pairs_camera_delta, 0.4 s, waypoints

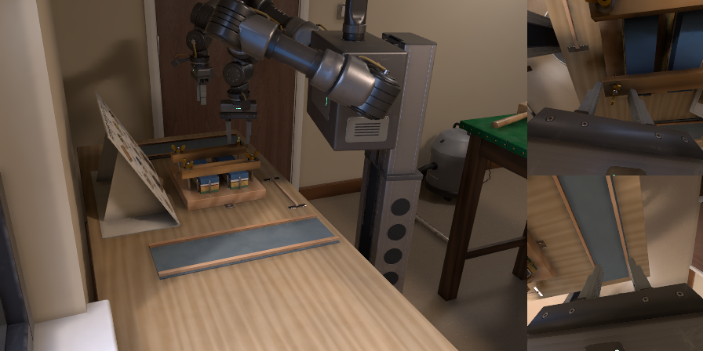R -222 -271 1762, -2 91 41, -34 -40 85, 44. L -77 -111 1531, -2 91 42, -100 0 -5, 47. Base. Camera 661, 2 -91 -42

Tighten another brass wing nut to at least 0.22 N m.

R: position x=+0 y=+0 z=+0 | L: position x=+0 y=+0 z=+0 rotation rx=+0.0 ry=+0.1 rz=+0.1 grip=-39 | base forward=+0 left=+0 turn_left=+0.0
